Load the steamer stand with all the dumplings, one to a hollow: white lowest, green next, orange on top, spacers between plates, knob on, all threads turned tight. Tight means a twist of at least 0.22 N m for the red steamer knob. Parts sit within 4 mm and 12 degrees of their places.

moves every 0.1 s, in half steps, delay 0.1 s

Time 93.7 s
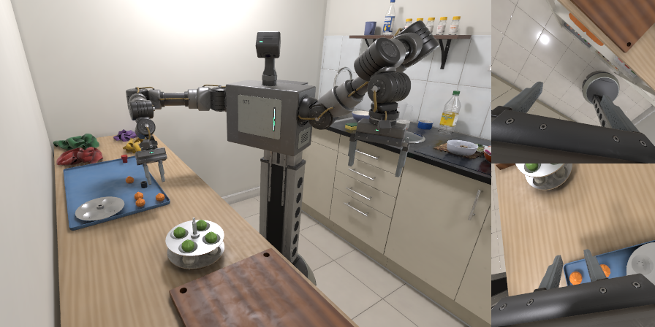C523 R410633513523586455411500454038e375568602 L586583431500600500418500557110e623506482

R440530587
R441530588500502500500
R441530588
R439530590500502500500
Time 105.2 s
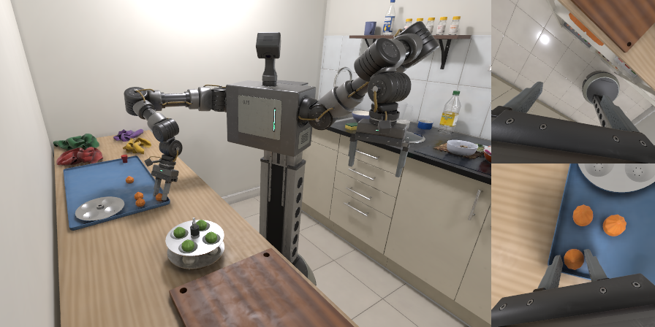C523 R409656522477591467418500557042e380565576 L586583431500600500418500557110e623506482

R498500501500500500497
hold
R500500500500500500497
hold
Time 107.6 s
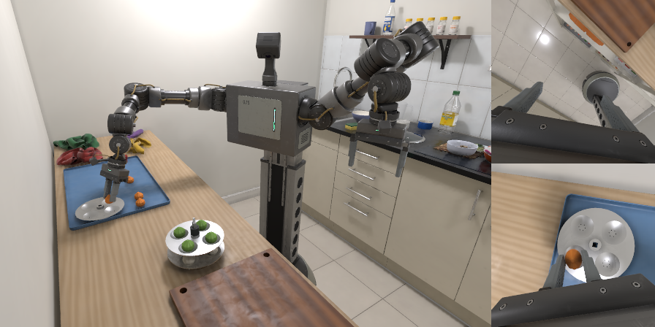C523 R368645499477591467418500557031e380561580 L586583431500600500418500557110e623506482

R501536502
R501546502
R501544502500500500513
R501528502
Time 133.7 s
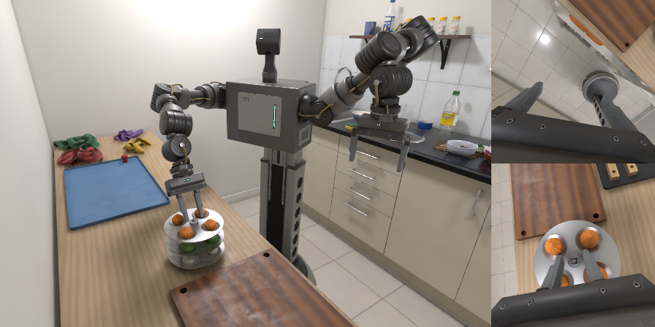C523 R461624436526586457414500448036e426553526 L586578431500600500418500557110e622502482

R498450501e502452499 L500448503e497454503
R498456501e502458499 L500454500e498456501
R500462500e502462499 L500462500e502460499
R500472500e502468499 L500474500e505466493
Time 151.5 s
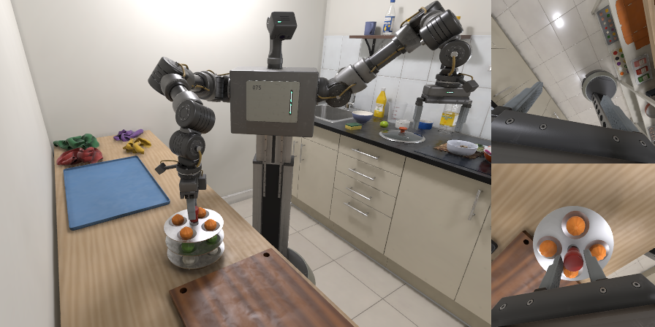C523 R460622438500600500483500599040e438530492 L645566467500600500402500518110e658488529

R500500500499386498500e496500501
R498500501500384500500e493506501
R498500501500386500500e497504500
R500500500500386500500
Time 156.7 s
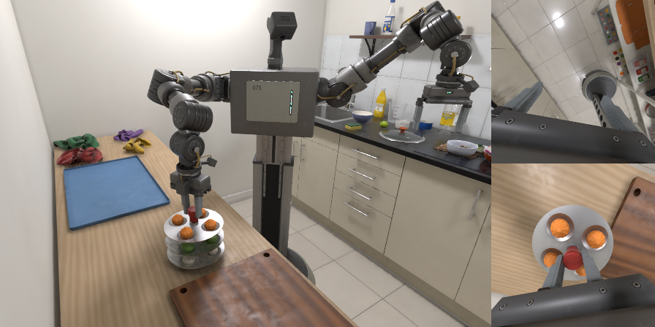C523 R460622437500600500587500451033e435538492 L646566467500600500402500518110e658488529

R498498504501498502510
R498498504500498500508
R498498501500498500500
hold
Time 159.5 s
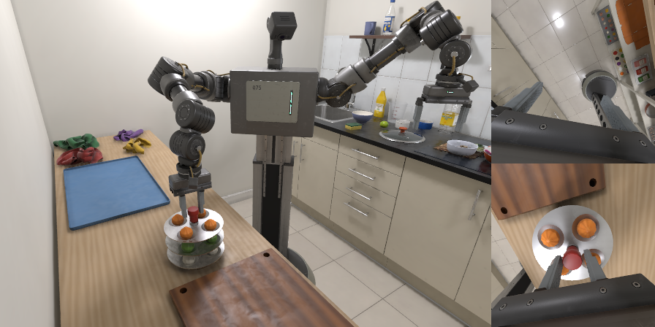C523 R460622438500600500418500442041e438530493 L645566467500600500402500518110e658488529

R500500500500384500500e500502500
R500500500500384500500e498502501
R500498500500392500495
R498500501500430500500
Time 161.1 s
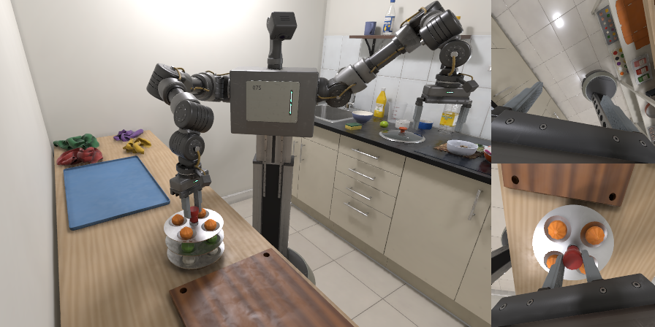C523 R460622438501600500431501427033e436535492 L645566467500600500402500518110e658488529

R499498498500618500500e502500499
R497498497498618501500e500498500
R497498497498616501500e503494500
R497498497498616501500
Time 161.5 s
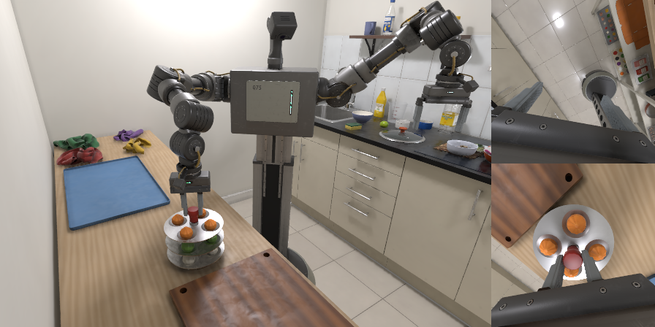C523 R460622438501600500401501512033e436535492 L646566468500600500402500518110e658488529

R496498498500618503500e503496500
R496498498501618502500e507492499
R496498498500618500500e504494499
R496498498498616501500e500498500
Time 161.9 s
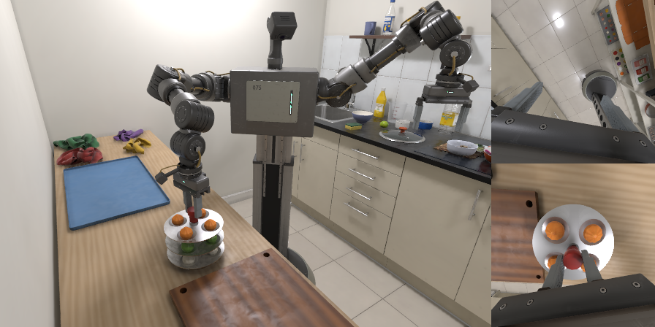C523 R461622438501600500434500575033e436535492 L646566468500600500402500518110e658488529

R494498499500616503500e500500500
R494498499501618502500e500502500
R494498499501618502500e503498500
R496498501501618502500e501496502
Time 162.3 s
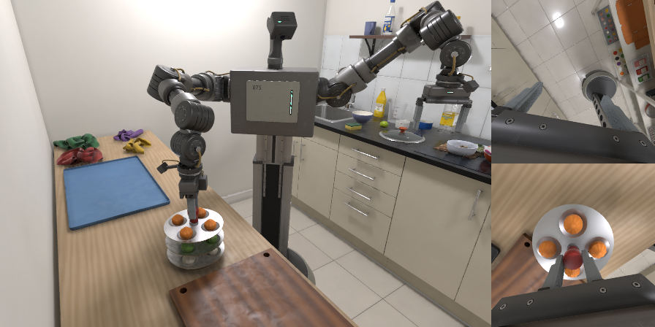C523 R461622438501600500511500599033e436535492 L646566467500600500402500518110e658488529

R494498502501616502500e504496499
R494498502501616502500e504496499
R495498504501618502500e503496500
R495498504501618502500e500502500
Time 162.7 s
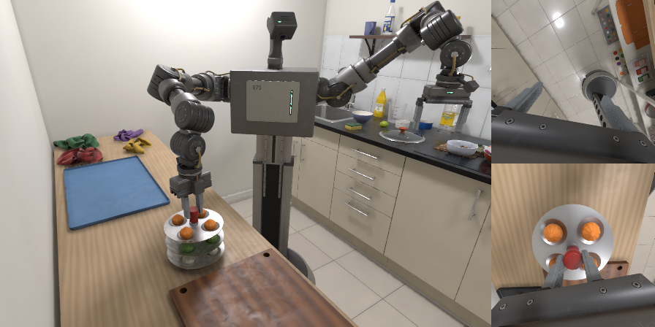C523 R461622437500600500581500558033e437535492 L646566467500600500402500518110e658488529

R495498504500618500500e502498499
R497498503500616500500
R498498504500608500500
R498498504500572500500
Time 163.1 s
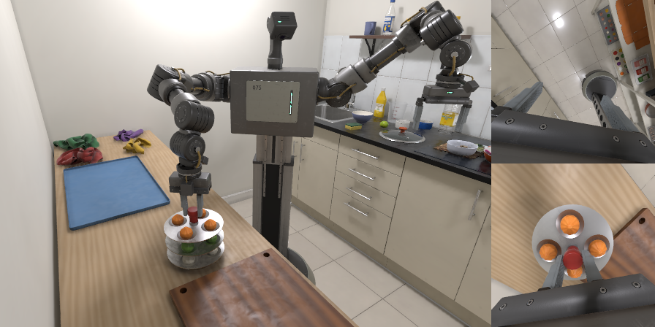C523 R460622437500600500598500479033e436535492 L646566467500600500402500518110e658488529

hold
hold
hold
R498498504502500499510
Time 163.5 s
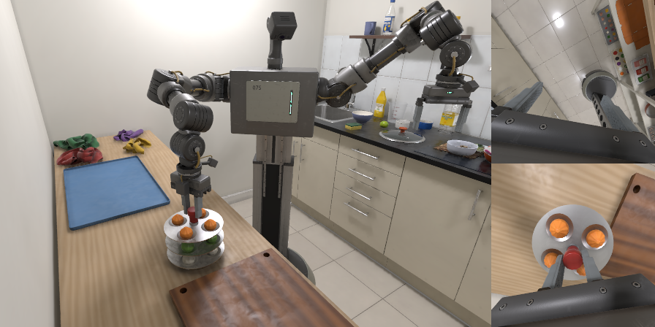C523 R460622437500600500586500449033e436538492 L646566467500600500402500518110e658488529

R498498504502500499507
hold
R500498503500498500500
R501498502500474500500
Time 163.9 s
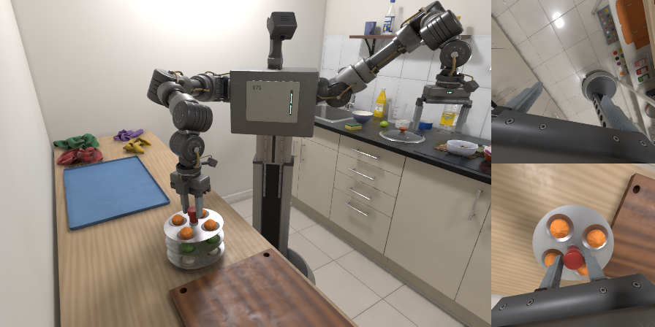C523 R460622438500600500586500449040e436538492 L645566467500600500402500518110e658488529

R500500500500430500500e507478502
R500500500500396500500
R500500500500384500500
R500500500500384500500
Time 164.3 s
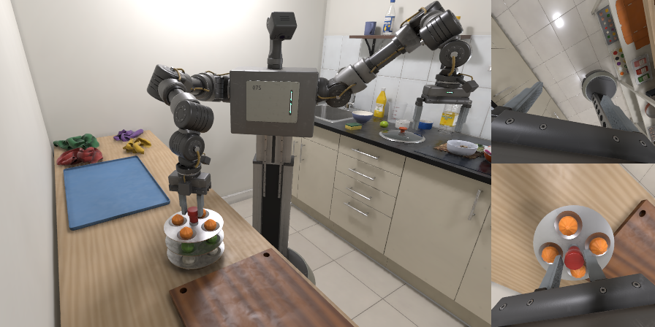C523 R460622438500600500599500489040e437534492 L645566467500600500402500518110e658488529

R498498501500382500500
R498500501500382500500
R500500500500382500500e501492502
R500500500500384500500
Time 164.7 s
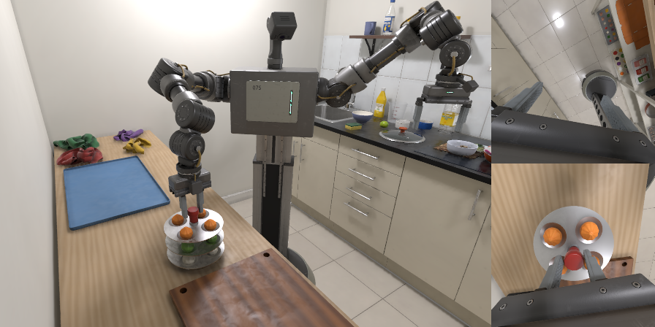C523 R460622438500600500568500574040e439530492 L645566468500600500402500518110e658488529

R500500500500384500500e498498501
R500500500500384500500e498502501
R500500500500384500500e496504501
R500498500500384500500e498500501
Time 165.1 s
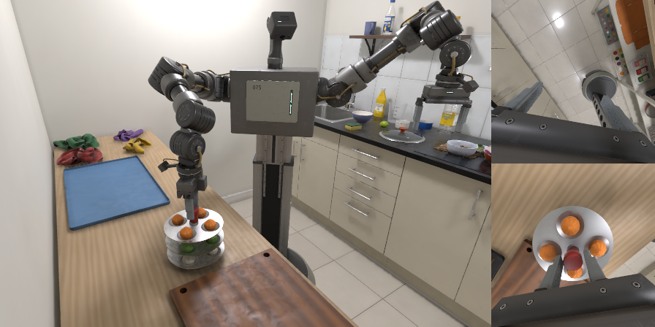C523 R460622438500600500501500600040e438530492 L646566468500600500402500518110e658488529

R500500500500382500500e498500501
R500500500500384500500e496504501
R500498500500384500500
R498500501500384500500e500498500
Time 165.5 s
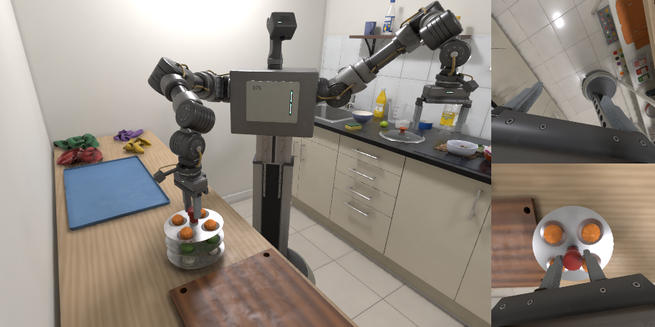C523 R460622438500600500427500568040e438530492 L645566468500600500402500518110e658488529

R500500500500382500500e498500501
R500500500500384500500e496504501
R500500500500384500500
R500500500500384500500e500500500
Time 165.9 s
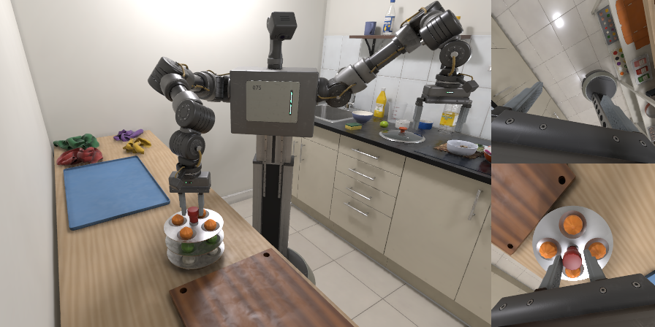C523 R460622438500600500402500481040e438529493 L645566467500600500402500518110e658488529

R500498500500384500500e497504500
R498500501500384500500e497504500
R498500501502382499500e500500500
R500500500502382499500e503498500
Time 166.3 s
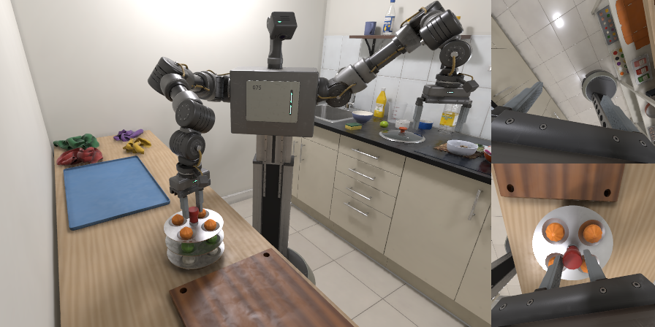C523 R460622438500600500439500421040e438530493 L646566467500600500402500518110e658488529

R500500500500384500500
R500500500500408500495
R500498500500454500500
hold
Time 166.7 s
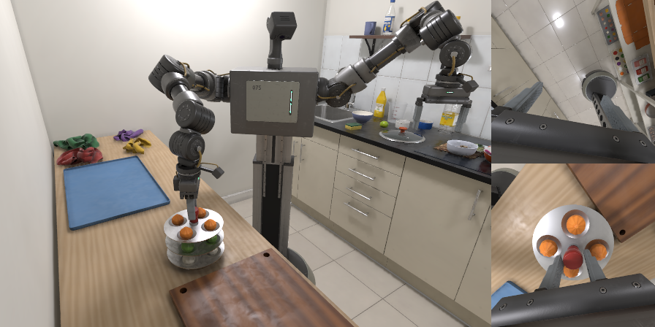C523 R460622438500600501517500401035e440528493 L645566467500600500402500518110e658488529

R498500501500498500495
R498500501
hold
R498500501500526500495
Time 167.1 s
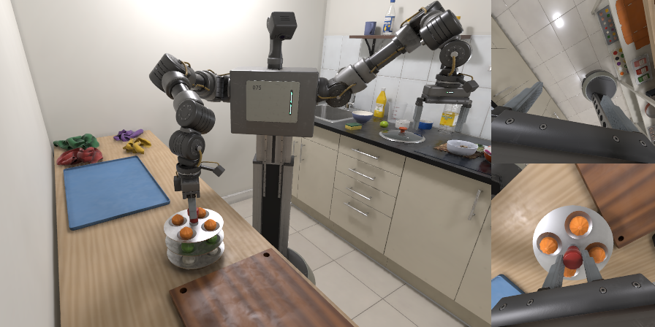C523 R460622438500600500519500402033e440527493 L645566467500600500402500518110e658488529

R498500501500570500500
R498500501500604500500
R498500501500614500500
R500500500500616500500
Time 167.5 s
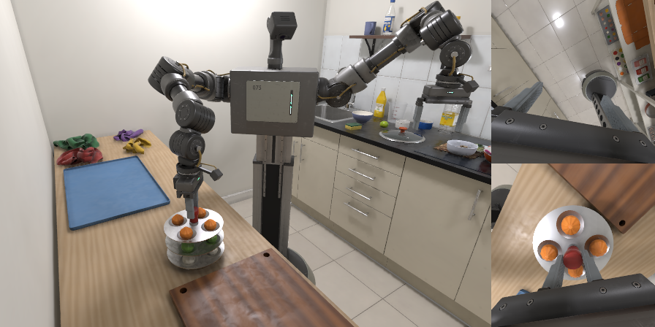C523 R460622438500600500477500403033e438530492 L646566467500600500402500518110e658488529

R500500500500616500500
R500500500500618500500e492518499
R499500498500618500500e498500501
R497500500500618500500
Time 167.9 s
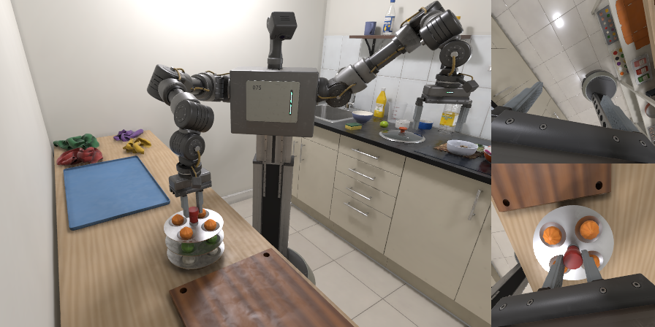C523 R460622438500600500408500461033e436535492 L645566467500600500402500518110e658488529

R497500500500618500500e500498500
R497500500500616500500e500496500
R497500500498616501500e502498499
R497500500500616503500e504500499
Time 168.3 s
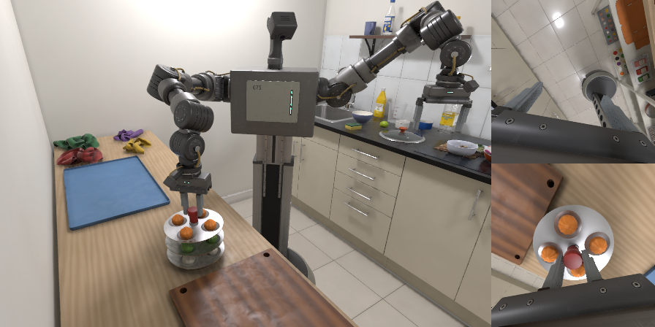C523 R460622438501600500405501533033e436535492 L646566468500600500402500518110e658488529

R497500500501616502500e503498500
R497500500500616500500e500500500
R497500500501618502500e503498500
R496500501501616502500e503498500
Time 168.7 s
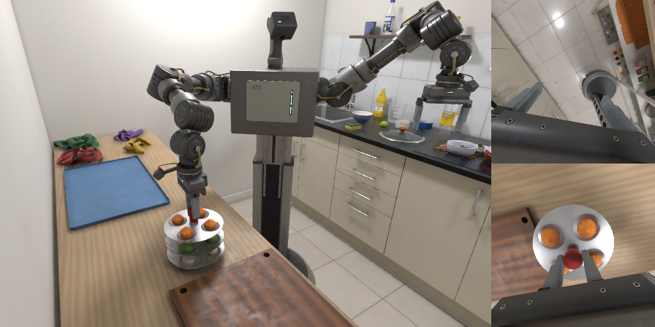C523 R460622438500600500461501592033e436535492 L646566467500600500402500518110e658488529

R496500501501616502500e503498500
R496500501501616502500e503498500
R496500501501618502500e503498500
R496500501500618500500e502500499
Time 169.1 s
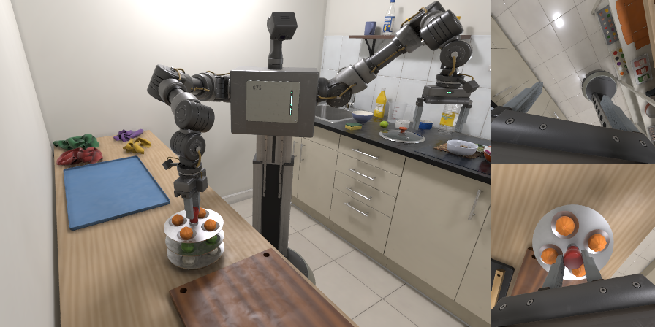C523 R460622438500600500551500586033e436535492 L646566467500600500402500518110e658488529

R496500501500618500500e502500499
R497498503500616500500e504494499
R497498503500618500500
R497498503500618500500e499508498
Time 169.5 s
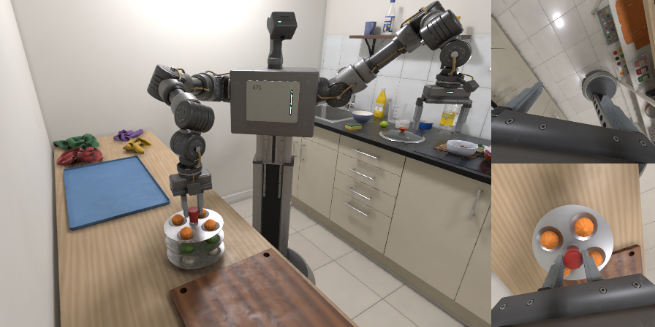C523 R460622438500600500595500530033e437535492 L646566467500600500402500518110e658488529

R497498503502618499500e500508497
R497498503502590499500
R497498503500546500500
hold
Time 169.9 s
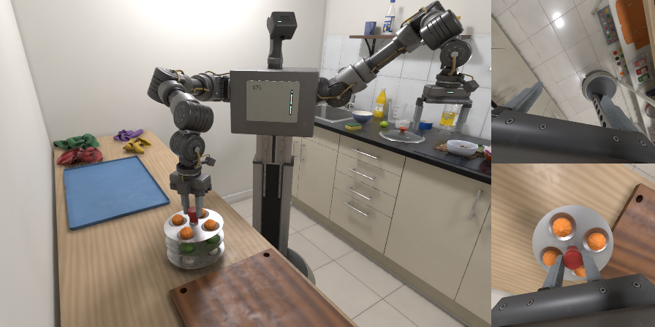C523 R460622438500600500589500455033e436537492 L646566467500600500402500518110e658488529

hold
hold
R498498501500498500510
R498498501500498500507
hold
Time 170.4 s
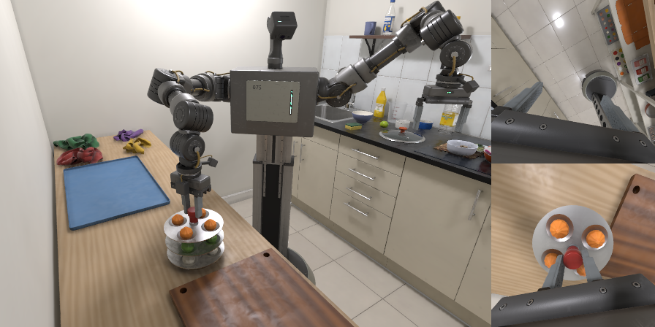C523 R460622438500600500586500449033e436537492 L646566467500600500402500518110e658488529

hold
R501500502500476500500
R501500502500434500500e508480501
R500500500500400500500
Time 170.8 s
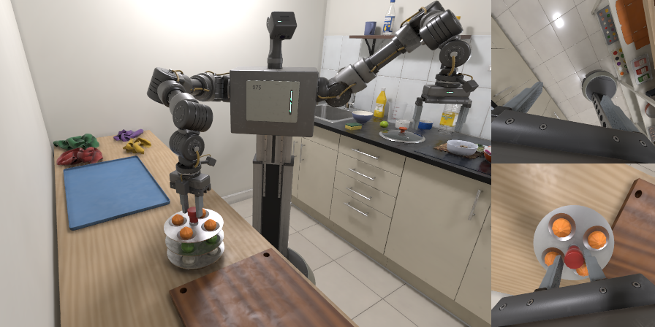C523 R460622438500600500591500460040e436537492 L645566467500600500402500518110e658488529

R500498500500390500500
R500500500500390500500
R498500501500388500500
R498500501500388500500
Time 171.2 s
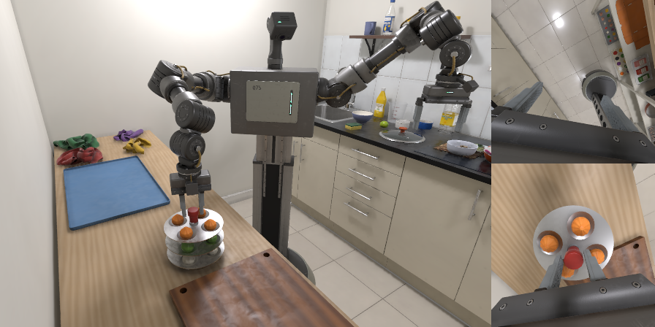C523 R460622438500600500593500536040e438532492 L645566468500600500402500518110e658488529

R500498500500388500500e501492502
R501500502500388500500
R500500500500388500500e498500501
R500500500500388500500e498500501
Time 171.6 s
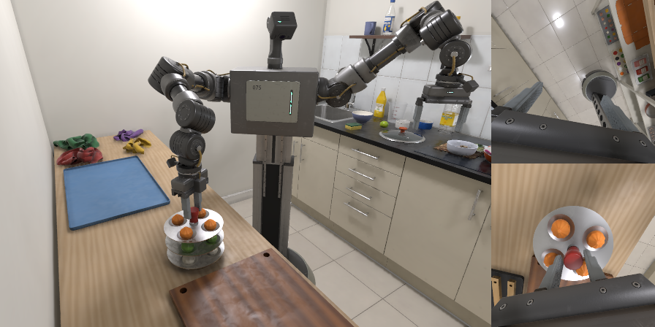C523 R460622438500600500539500592040e438530492 L645566467500600500402500518110e658488529

R499500498500388500500e497504500
R500500500500390500500
R500500500500390500500e498500501
R500498500500388500500e497504500
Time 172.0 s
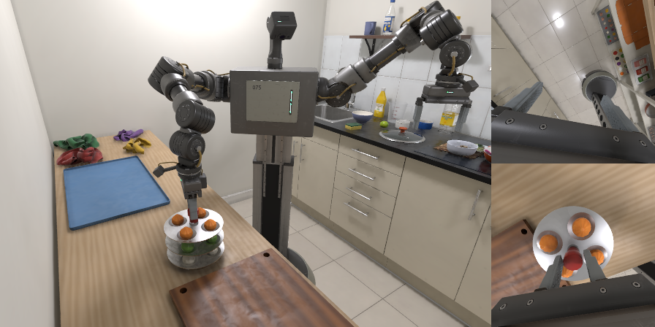C523 R460622438500600500461500592040e439529492 L645566467500600500402500518110e658488529

R498500501500388500500
R500500500500388500500e498500501
R500500500500390500500
R500500500500388500500e496504501
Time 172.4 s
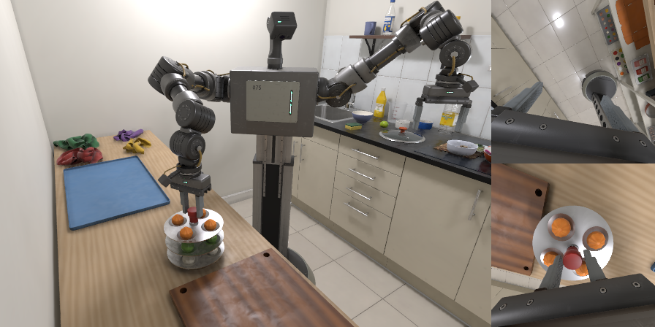C523 R460622438500600500407500537040e438529492 L645566468500600500402500518110e658488529

R500498500500386500500e497502500
R498500501500390500500
R500500500500390500500e503496500
R500500500500388500500e497506500
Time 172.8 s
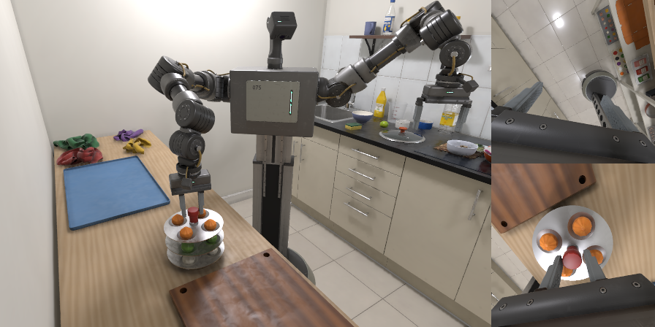C523 R460622438500600500409500459040e438529493 L645566467500600500402500518110e658488529

R500500500500388500500e499506498
R500500500502412499460
R500500500502454499500
hold
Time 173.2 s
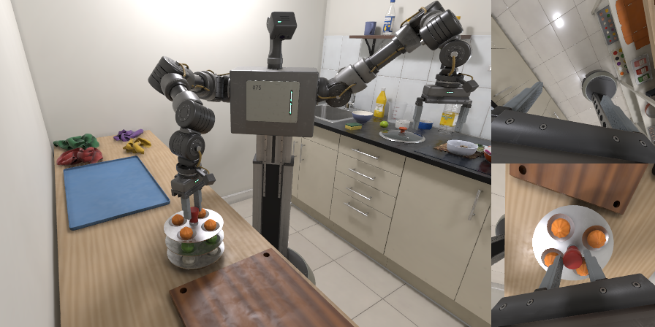C523 R460622438500600500455501411040e439529492 L645566467500600500402500518110e658488529

hold
hold
hold
R500498500498524501500
R500498500498566501500
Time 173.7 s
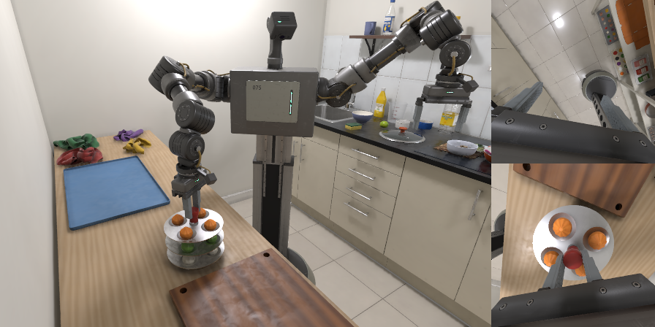C523 R460622438501600501456501410032e439530492 L645566468500600500402500518110e658488529

R500498500498598501500
R500498500498610501500
R499498498498612501500
R499498498498610501500e494512499
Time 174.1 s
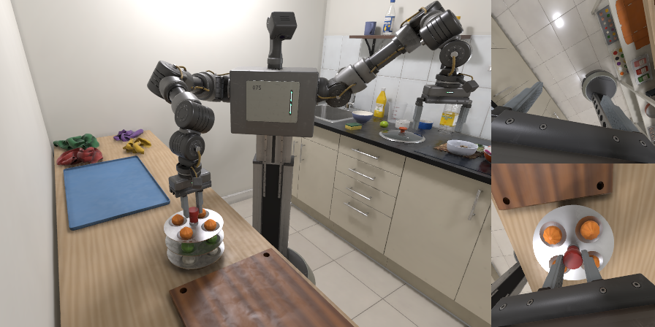C523 R460622438500600500414501449032e437533492 L645566467500600500402500518110e658488529

R499498498498612501500e496504501
R499498498498612501500e500498500
R497498500498612501500e500498500
R497498500500610500500e502498499
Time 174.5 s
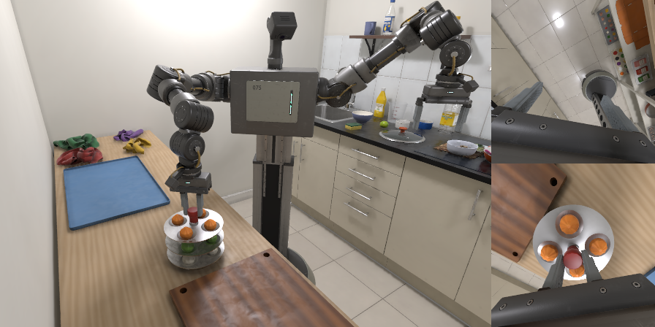C523 R460622438501600500404501527032e436535492 L646566468500600500402500518110e658488529

R496498498501610502500e503498500
R496498498501610502500e503498500
R496498498500612503500e503498500
R496498501501612502500e504496499
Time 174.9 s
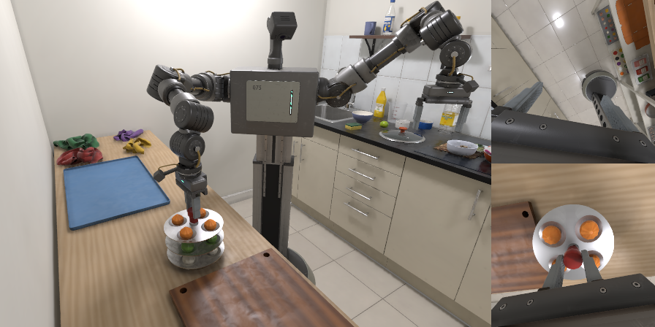C523 R460622438501600500451501587032e436535492 L646566468500600500402500518110e658488529

R496498501501612502500e504496499
R496498501501612502500e504498499
R496498501501610502500e504498499
R496498501501610502500e507494499
